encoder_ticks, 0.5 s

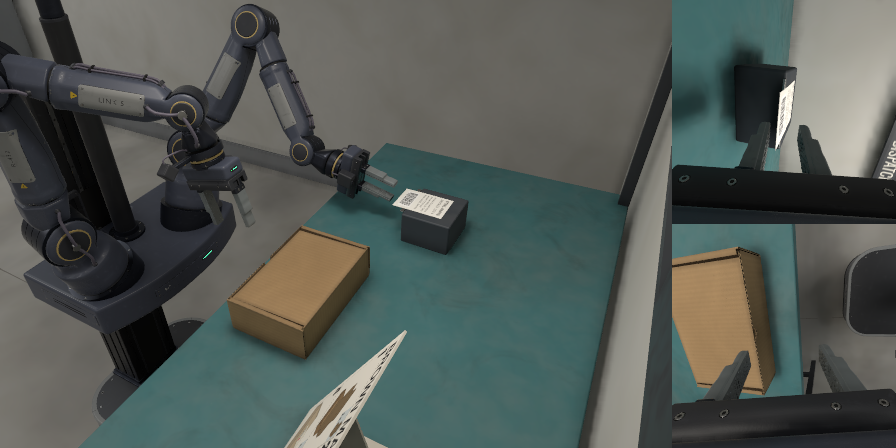R joints -78 18 -46 102 -13 63 -53, 395 -46 150, 26 0 -97, -97 0 -26, 75. L joints 21 23 11 123 -8 -45 -110, 580 270 88, 98 -2 -20, 20 0 98, 30. Torso joints 455. Base. Camera 987 -640 724, -42 69 -59, 87 49 -4
1160,2257,1521,3210,1900,2769,1441,75,2282,2314,2178,3449,1952,1541,794,30,455,0,0,2048

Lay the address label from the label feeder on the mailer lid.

1159,2257,1521,3210,1900,2770,1441,75,2267,2372,2170,3376,1952,1561,784,30,455,0,0,2048
